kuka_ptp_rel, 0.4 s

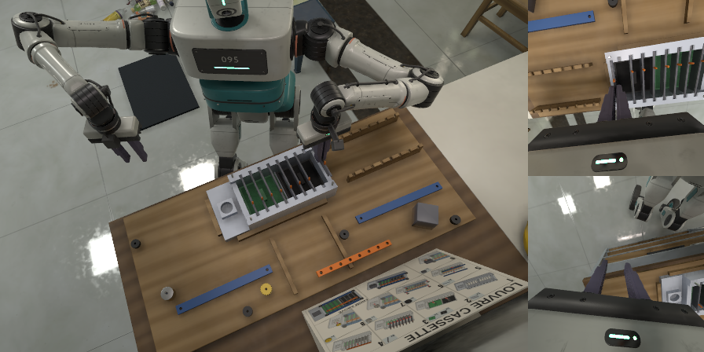R joints 137 56 -122 114 -65 88 -137, 391 -270 150, 0 0 -100, -13 99 0, 40. L joints 86 62 -62 125 103 -112 -86, 344 265 132, -1 1 -100, 48 -87 -2, 4. Torso joints 298. Base. Camera 843 216 1006, -43 -11 -89, -10 99 -7

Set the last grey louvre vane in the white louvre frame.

R: PTP_REL {A1 -0.23, A2 0.09, A3 -0.15, A4 0.15, A5 -0.27, A6 -0.29, A7 0.02}
L: PTP_REL {A1 1.25, A2 -0.81, A3 -6.28, A4 0.30, A5 -2.66, A6 4.52, A7 0.40}
L: GRIP(0.3)
SET_torso({t1 2.3})
